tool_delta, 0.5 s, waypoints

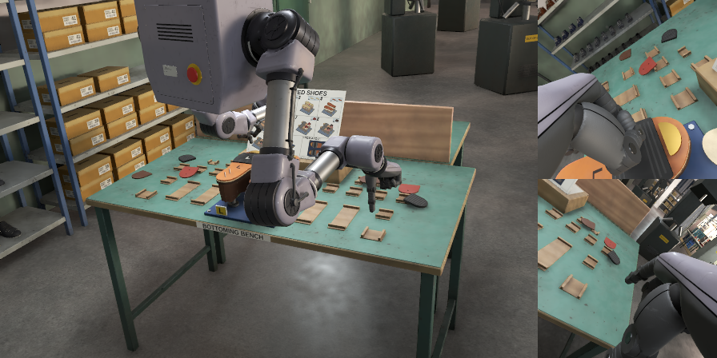R 260 617 1252, 11 99 11, 52 -15 84, 71, tips 16 -12 123, 26 105 125, 5 44 74, -11 40 66, -27 38 59. L -120 645 1851, 0 100 3, 94 1 -33, 0, tips 30 -47 86, 20 -40 122, 5 -43 78, -11 -40 67, -27 -37 61. Base. Camera 837, -3 40 92, 100 7 0

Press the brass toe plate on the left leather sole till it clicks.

R500500500500500500499t500500500i500500500m500500500r500500500l500500500 L505500501503500523500t494504496i501491503m500499497r500500498l500500499 B500500500
